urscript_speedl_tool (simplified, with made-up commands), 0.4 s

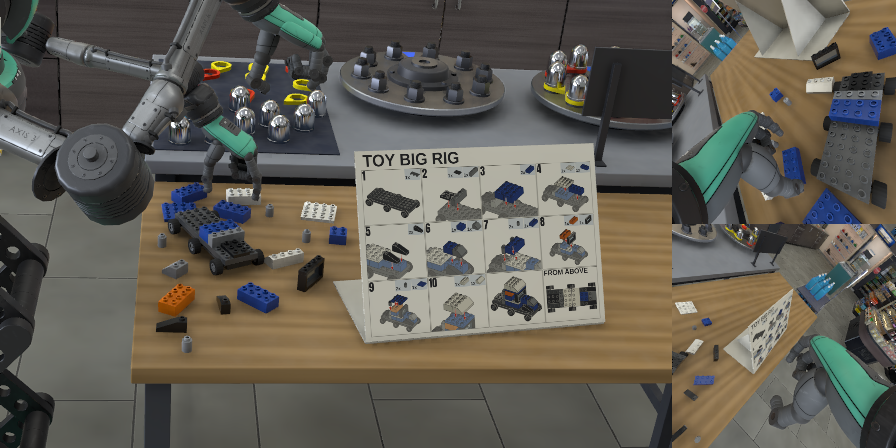R -19 552 1466, 0 100 0, 92 0 40, 36, tips 15 12 112, 15 82 114, 6 43 74, -10 40 66, -21 39 59. L -115 903 1859, -2 100 -1, -98 -1 18, 50, tips 15 -2 124, 15 -92 125, 7 -44 74, -10 -40 66, -22 -39 60. Base. Camera 969, 4 46 89, 100 -8 0

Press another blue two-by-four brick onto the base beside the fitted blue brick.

right: speedl(in_tool([0.000, 0.000, 0.000, 0.00, 0.00, 0.00]), a=5)
right: rq_move(157)
right: set_thumb([0.000, 0.000, 0.000])
right: set_index([0.000, 0.000, 0.000])
right: set_middle([0.000, 0.000, 0.000])
right: set_ring([0.000, 0.000, 0.000])
right: set_little([0.000, 0.000, 0.000])
left: speedl(in_tool([-0.033, 0.005, 0.017, 0.01, -0.02, 0.23]), a=5)
left: rq_move(121)
left: set_thumb([0.000, 0.000, 0.000])
left: set_index([0.000, 0.000, 0.000])
left: set_middle([0.000, 0.000, 0.000])
left: set_ring([0.000, 0.000, 0.000])
left: set_little([0.000, 0.000, 0.000])
set_base([0.000, 0.000, 0.000])
